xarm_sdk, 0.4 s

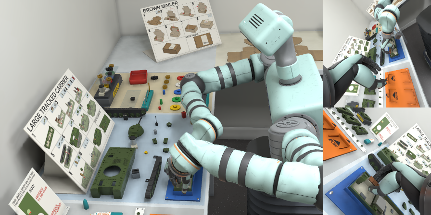R 432 143 47, 1 1 -100, 100 9 2, 20, tips 13 23 104, 17 56 105, 4 56 105. L 394 349 204, 0 0 -100, -53 85 0, 26, tips 13 -20 104, 18 -59 105, 4 -58 105. Base. Camera 268 1125 919, 17 -84 -52, -99 -14 -9
right.set_servo_cartesian([431.8, 142.8, 47.3, 179.1, -0.5, 95.2])
right.set_gripper_position(212)
right.move_thumb(13.0, 23.1, 104.4)
right.move_index(17.4, 56.1, 104.9)
right.move_middle(3.8, 55.6, 104.8)
left.set_servo_cartesian([393.6, 349.4, 203.7, -179.9, 0.0, -148.2])
left.set_gripper_position(274)
left.move_thumb(12.9, -20.0, 104.1)
left.move_index(17.6, -58.8, 105.4)
left.move_middle(3.5, -58.4, 105.4)
base.move(0.0, 0.0, 0.0)

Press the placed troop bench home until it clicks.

right.set_servo_cartesian([431.8, 142.5, 68.2, 179.1, -0.5, 95.2])
right.set_gripper_position(216)
right.move_thumb(13.2, 23.3, 104.4)
right.move_index(17.3, 55.9, 104.9)
right.move_middle(3.8, 54.9, 104.9)
left.set_gripper_position(277)
left.move_thumb(12.7, -20.0, 104.6)
left.move_index(17.8, -59.2, 105.6)
left.move_middle(3.5, -58.6, 105.5)
base.move(0.0, 0.1, 0.0)
